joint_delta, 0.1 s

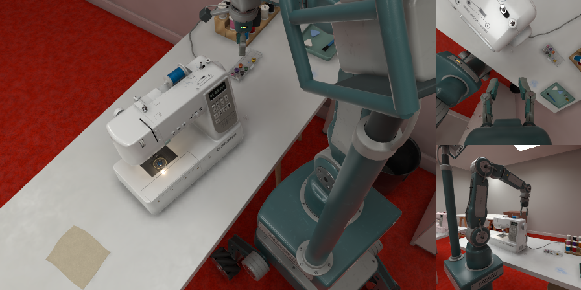R joints 7 2 108 5 70 -65, 417 -33 345, 1 7 -100, 83 -56 -3, 35. Camera -157 476 1086, 44 -31 -85, -64 -76 -6

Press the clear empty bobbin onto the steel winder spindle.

R537535542511431327500
